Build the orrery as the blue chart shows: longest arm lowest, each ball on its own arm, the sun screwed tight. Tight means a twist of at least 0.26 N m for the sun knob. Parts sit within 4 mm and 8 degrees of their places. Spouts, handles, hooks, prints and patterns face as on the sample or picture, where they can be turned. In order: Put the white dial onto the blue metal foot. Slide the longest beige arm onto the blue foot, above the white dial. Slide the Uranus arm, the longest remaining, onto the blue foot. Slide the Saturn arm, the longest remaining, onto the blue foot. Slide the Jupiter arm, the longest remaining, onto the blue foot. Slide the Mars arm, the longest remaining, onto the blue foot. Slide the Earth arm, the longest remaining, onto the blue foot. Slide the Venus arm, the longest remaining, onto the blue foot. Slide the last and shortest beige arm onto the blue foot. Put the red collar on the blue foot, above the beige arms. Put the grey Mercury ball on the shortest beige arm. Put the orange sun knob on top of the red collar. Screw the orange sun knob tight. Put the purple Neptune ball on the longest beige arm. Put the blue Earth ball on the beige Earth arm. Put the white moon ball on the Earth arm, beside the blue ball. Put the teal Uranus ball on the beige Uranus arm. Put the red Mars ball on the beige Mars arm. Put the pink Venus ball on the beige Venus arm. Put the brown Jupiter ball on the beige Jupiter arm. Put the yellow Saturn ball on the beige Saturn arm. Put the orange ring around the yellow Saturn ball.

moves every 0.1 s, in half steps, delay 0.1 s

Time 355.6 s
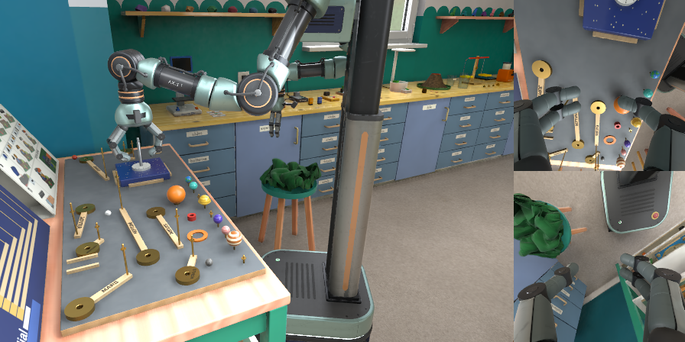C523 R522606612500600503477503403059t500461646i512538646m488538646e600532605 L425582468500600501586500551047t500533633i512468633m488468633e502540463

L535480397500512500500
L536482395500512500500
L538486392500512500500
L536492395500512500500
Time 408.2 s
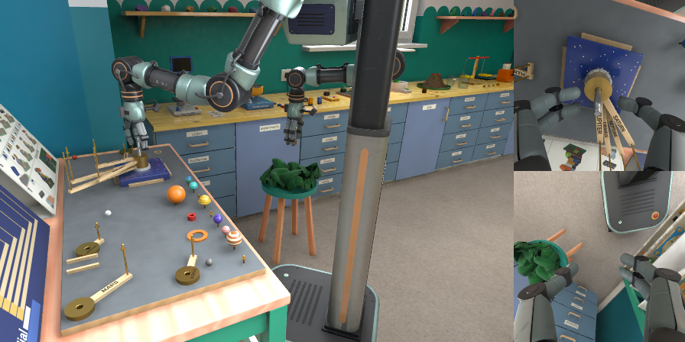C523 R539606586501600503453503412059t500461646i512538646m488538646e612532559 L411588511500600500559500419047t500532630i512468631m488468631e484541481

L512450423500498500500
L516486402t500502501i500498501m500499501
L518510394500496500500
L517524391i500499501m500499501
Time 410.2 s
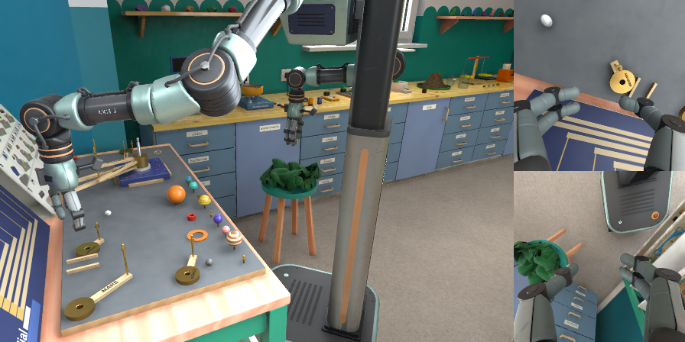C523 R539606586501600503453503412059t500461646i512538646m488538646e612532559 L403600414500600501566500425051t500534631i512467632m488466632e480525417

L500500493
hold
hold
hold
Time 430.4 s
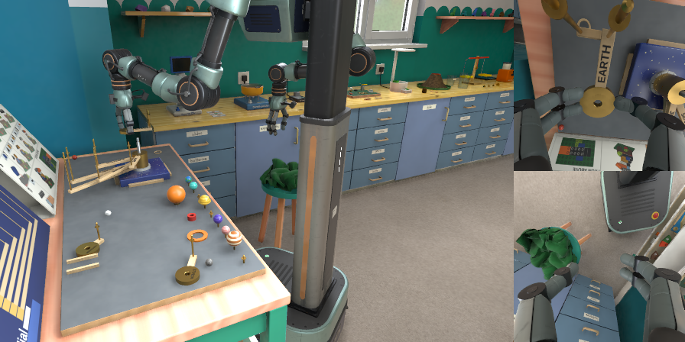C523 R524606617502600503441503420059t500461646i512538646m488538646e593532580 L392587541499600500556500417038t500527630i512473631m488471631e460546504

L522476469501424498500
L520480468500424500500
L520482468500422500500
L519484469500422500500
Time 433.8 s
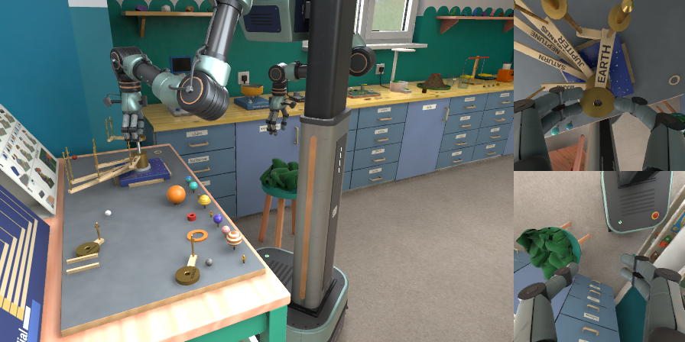C523 R524606617501600503441503420059t500461646i512538646m488538646e593532580 L410585512500600500499500600038t500527630i512473631m488471631e470541462

L502548501
L503544499
L503528499
L502512501
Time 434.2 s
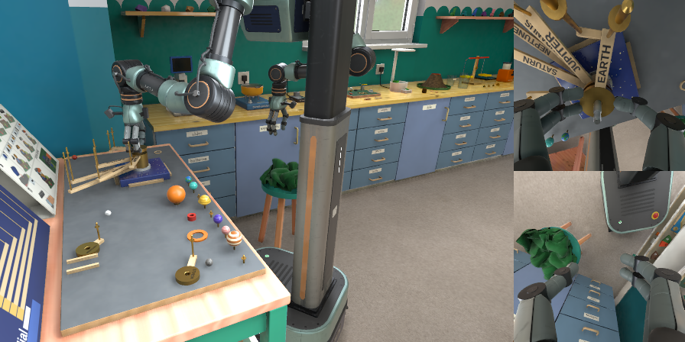C523 R524606617502600503441503420059t500461646i512538646m488538646e593532580 L410594512500600500499500600038t500527630i512473631m488471631e473544466

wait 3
Lt500492497i500507497m500508498
Lt500501500i500501500m500501500
Lt500502500i500499500m500499500
Lt500503500i500497500m500497500
Li500497500m500497501
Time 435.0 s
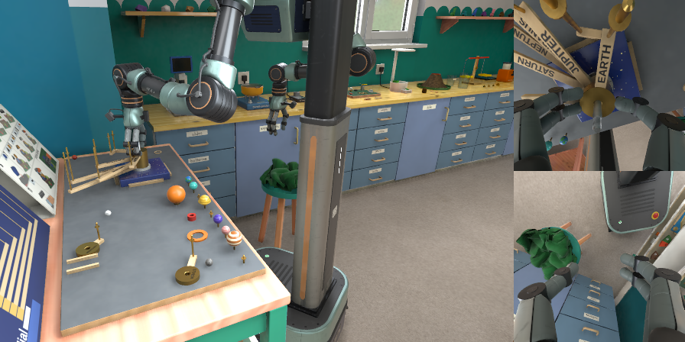C523 R524606617501600503441503420059t500461646i512538646m488538646e593532580 L410595512500600500499500600042t500529630i512471630m488470631e474544466

Lm500498501
Lt500501500
Lm500498501
L501494498
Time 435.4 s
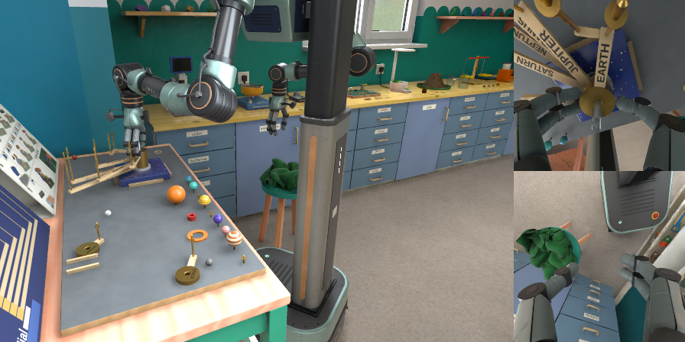C523 R524606617501600503441503420059t500461646i512538646m488538646e593532580 L410595512500600500499500600045t500531630i512469630m488468631e474544466

L501482498
L499460497t500501500m500499500
L498434496500498500500m500501499
L489418487500492500500t500501500
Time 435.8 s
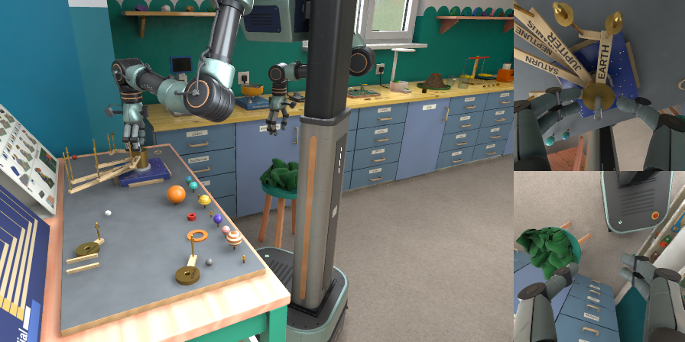C523 R524606617501600503441503420059t500461646i512538646m488538646e593532580 L410590512500600500499500600046t500531630i512469630m488467631e473543465

L478414470500484500500t500501500
L469432458500480500500t500503502i500498502m500499502
L465458453500478500500
L473482460501480498500
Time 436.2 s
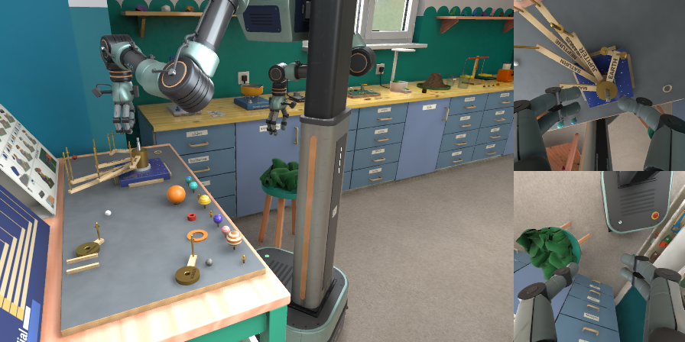C523 R524606617501600503441503420059t500461646i512538646m488538646e593532580 L404575504499600500486500599050t500534631i512467632m488467632e460530449

L480494471500484500500
L482496472500486500500
L474498463500482500500
L457498443500472500500
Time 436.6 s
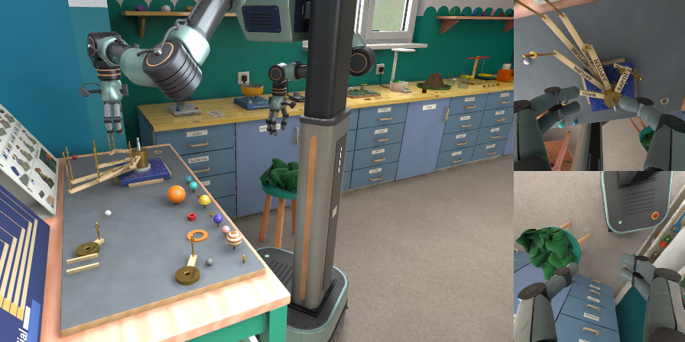C523 R524606617501600503441503420059t500461646i512538646m488538646e593532580 L400574499500600500476500597051t500534631i512467632m488467633e457524444

L444500426500462500500
L437500415500458500500
L433498410500456500500
L435496411499456502500
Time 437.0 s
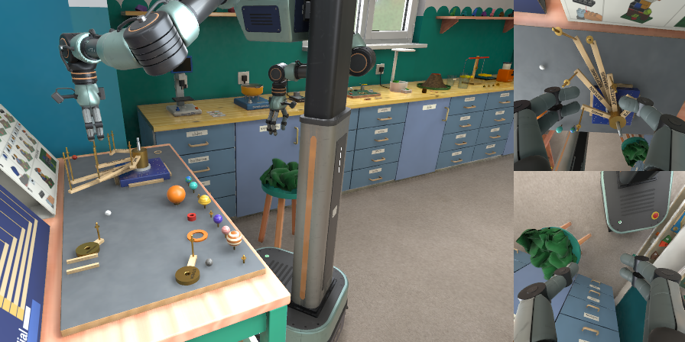C523 R524606617501600503441503420059t500461646i512538646m488538646e593532580 L388574483500600500451500587051t500534631i512467632m488467633e452510436

L441496420499458502500
L454498437499466502500
L465498450500474500500
L476498467500484500500
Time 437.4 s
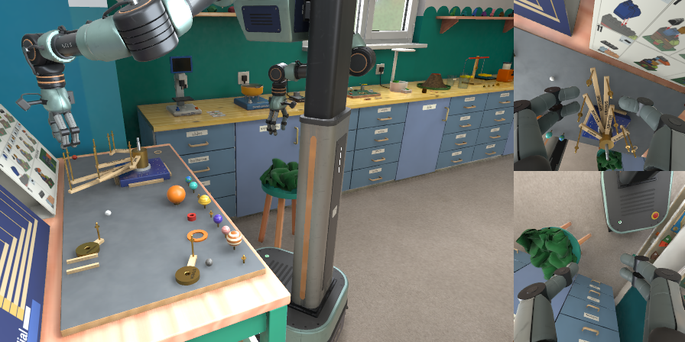C523 R524606617502600503441503420059t500461646i512538646m488538646e593532580 L376574467500600500428500570051t500534631i512467632m488467633e448503435

L482500475500488500500
L478506470499484502500
L469518458499478502500
L469538455499478502500
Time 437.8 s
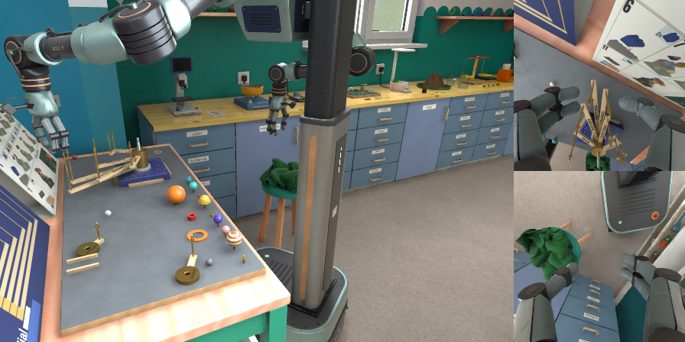C523 R524606617501600503441503420059t500461646i512538646m488538646e593532580 L371576459500600501420500560051t500534631i512467632m488467633e446506438

L474560465500482500500
L485564479497488501500
L494548491
L501526498
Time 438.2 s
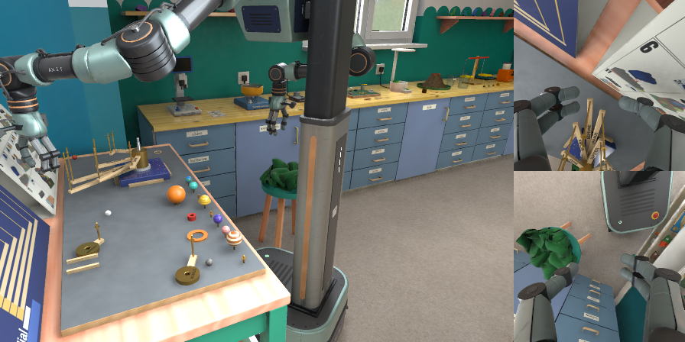C523 R524606617502600503441504420059t500461646i512538646m488538646e593532580 L367587454500600500415500553051t500534631i512467632m488467633e445514444

hold
L503500499500500500500
L502498501
hold
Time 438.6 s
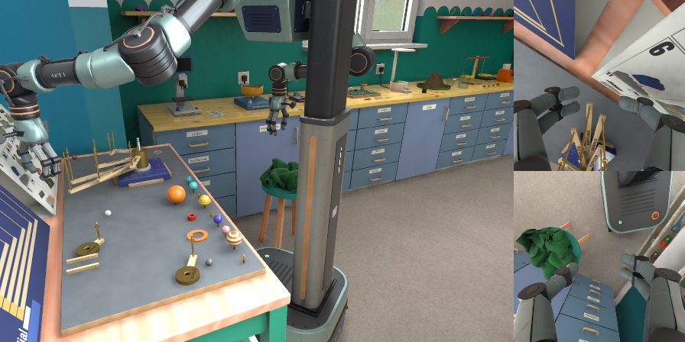C523 R524606617502600503441503420059t500461646i512538646m488538646e593532580 L367589454500600500415500553051t500534631i512467632m488467633e445516446

B497500503
B487498514
B473494529
B459491544
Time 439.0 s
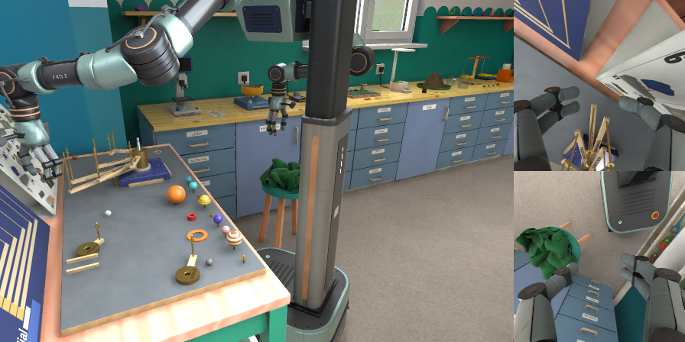C523 R524606616502600503442504418059t500461646i512538646m488538646e594532580 L371590450501600500414501551051t500535631i512467632m488467633e447516444

B447488555
B441487562
B437485567
B437485569
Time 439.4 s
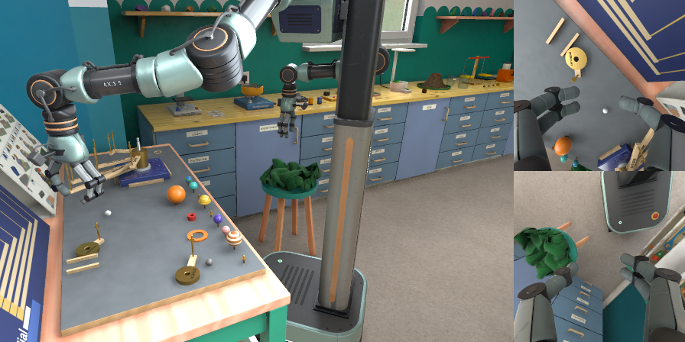C523 R537606607501600504458504409059t500461646i512538646m488538646e611532585 L416589415500600500406500534051t500535631i512467632m488467633e494516423

B442486564
B450488555
B460491544
B473494529
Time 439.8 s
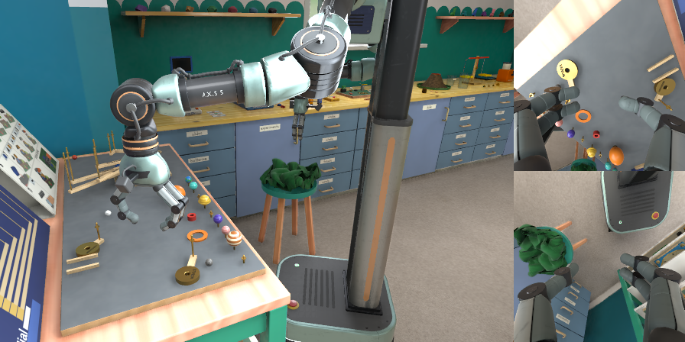C523 R547606602500600504473503404059t500461646i512538646m488538646e624532592 L460589393500600500402500519051t500535631i512467632m488467633e534516413

B488498514
hold
hold
hold
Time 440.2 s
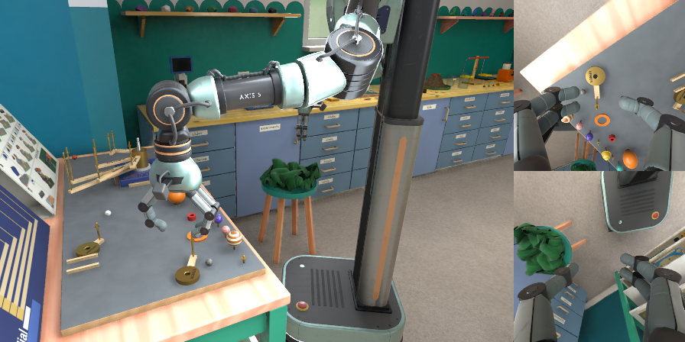C523 R548606601500600504476503403059t500461646i512538646m488538646e626532593 L466589390500600500401500516051t500535631i512467632m488467633e540516413

hold
hold
L506494501
hold
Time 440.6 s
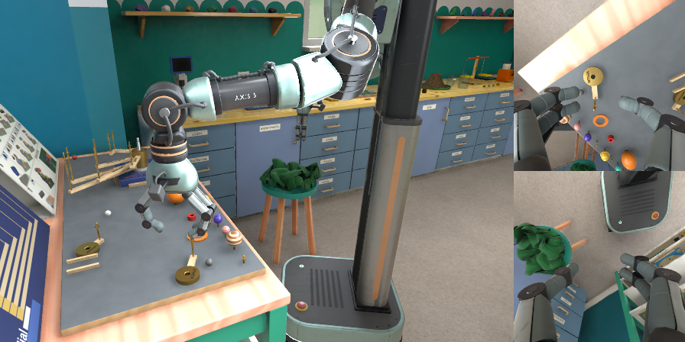C523 R548606601500600504476503403059t500461646i512538646m488538646e625532593 L465589390500600500401500516051t500535631i512467632m488467633e540516412

hold
hold
hold
L506508501
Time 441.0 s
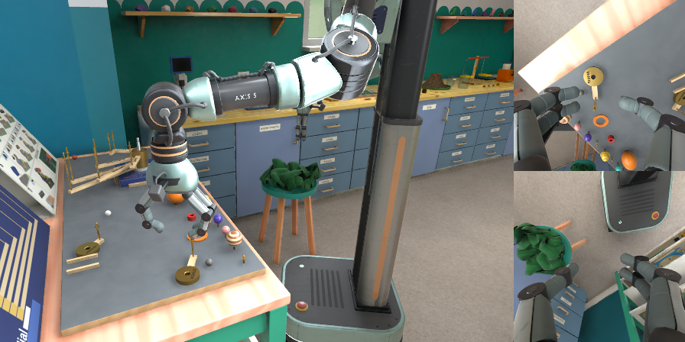C523 R548606601500600504476504403059t500461646i512538646m488538646e626532593 L465589390500600500401500516051t500535631i512467632m488467633e540516413

L510522499
L515544495500498500500
L519558493500496500500
L516552493
